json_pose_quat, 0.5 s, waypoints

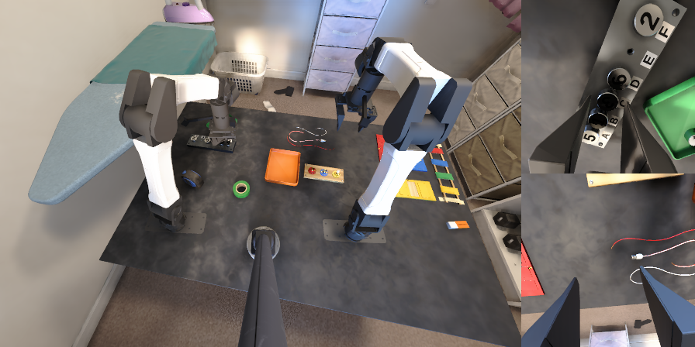R 399 -297 867, 1 1 -100, 3 100 1, 75. L 399 221 775, -2 5 -100, 100 8 -2, 41. Camera -94 3 1368, 50 3 -87, 5 -100 0
{"right": {"position": [0.399, -0.297, 0.867], "rotation": [0.005, 0.017, 1.000, 0.004], "gripper": 0.075}, "left": {"position": [0.399, 0.221, 0.775], "rotation": [0.026, -0.677, -0.736, -0.012], "gripper": 0.041}}

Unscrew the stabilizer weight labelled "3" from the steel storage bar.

{"left": {"position": [0.393, 0.223, 0.771], "rotation": [0.034, -0.879, -0.475, 0.001], "gripper": 0.040}}
